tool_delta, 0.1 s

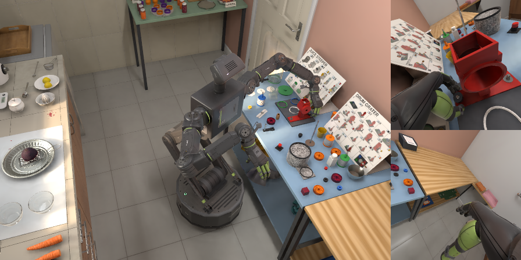R 303 1268 965, 0 100 0, 72 0 -70, 96, tips 15 -12 123, 21 106 124, 4 106 125, -13 107 122, -28 104 102. L 784 1533 1635, -18 98 -7, -40 0 92, 34, tips 15 -23 124, 23 -72 125, 7 -71 125, -10 -40 66, -21 -39 60. Base. Camera 1569, 0 72 69, 100 0 0

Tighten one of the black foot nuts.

R500500500500500500500 L501501500506500469499t499500500i500500500m500500500r500500499l500500500 B500500500
